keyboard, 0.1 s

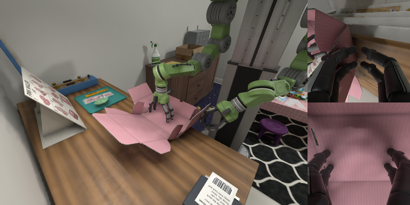R 37 491 645, 0 100 0, 71 0 -70, 118, tips 18 -67 147, 18 67 147, -18 67 147, -18 -68 147. L 243 442 504, -63 76 16, 47 54 -70, 7, tips 18 11 146, 18 -11 147, -18 -10 146, -18 12 146. Base. Camera 1287, 0 54 84, 100 1 0

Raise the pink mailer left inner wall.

R> x15 thumb 2 -1 0 L> a12 r11 w4 i1 l2
